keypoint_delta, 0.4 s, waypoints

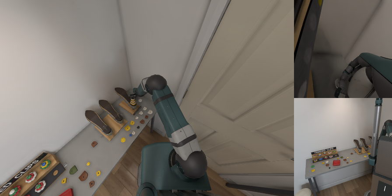R -137 793 643, -27 96 3, -12 -7 99, 0, tips 18 36 106, 20 52 107, 6 44 70. Base. Camera 802, 0 79 61, 100 0 0

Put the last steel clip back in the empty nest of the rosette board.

R500491499500500500500500500t501503499i500496498m500500496 B500500500
